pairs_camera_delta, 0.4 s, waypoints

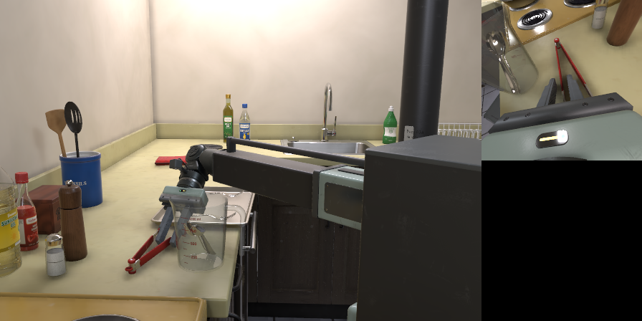R -175 189 1060, -26 75 -61, -95 -7 32, 26. Camera 410, 0 -98 -19

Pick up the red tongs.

position x=+1 y=+2 z=+1 rotation rx=-0.1 ry=+0.0 rz=+0.0
